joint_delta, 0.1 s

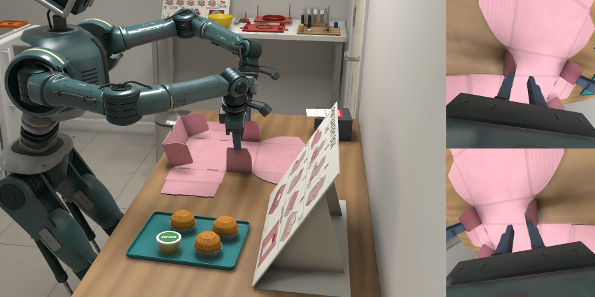R joints 91 31 -88 73 -74 77 -141, 562 -107 90, 2 38 -93, 3 -93 -38, 29. L joints 103 29 -109 73 -59 67 -143, 561 103 90, 2 -36 -93, 0 -93 36, 30. Torso joints 339. Base. Camera 762 -1705 723, -14 92 -38, 99 15 0

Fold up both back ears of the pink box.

R472491507498507471498501 L468493511497507471496501 T498 B500500500
